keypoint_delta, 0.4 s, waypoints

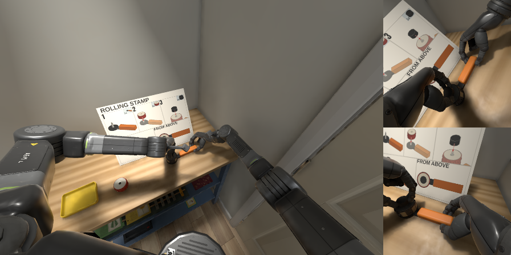R 12 642 471, -50 83 -27, -47 0 88, 22, tips 16 29 124, 23 66 125, 7 66 125, -11 43 56, -22 42 50. L -102 604 407, 1 100 0, -4 0 -100, 22, tips 16 -29 124, 24 -66 125, 6 -67 126, -10 -43 56, -22 -42 51. Base. Camera 660, 0 71 70, 100 0 0

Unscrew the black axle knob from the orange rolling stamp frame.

R501500500492500514506500488t502530488i498484494m499487495r500499500l500500500 L501499500519501525476501478t500490497i499503499m500507497r500500500l501501501 B500500500
